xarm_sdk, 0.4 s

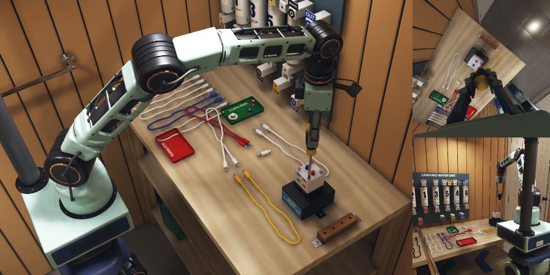R 575 -221 1160, 0 1 -100, -62 -79 0, 28. Base. Camera -28 -877 2037, 30 64 -70, 86 -50 -9
arm.set_servo_cartesian([575.2, -220.9, 1159.5, -179.8, 0.2, -38.1])
arm.set_gripper_position(173)
base.move(0.0, 0.0, 0.0)

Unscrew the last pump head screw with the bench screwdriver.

arm.set_servo_cartesian([575.2, -220.8, 1167.9, -180.2, 0.3, -73.1])
arm.set_gripper_position(0)
base.move(-0.1, 0.0, 0.0)
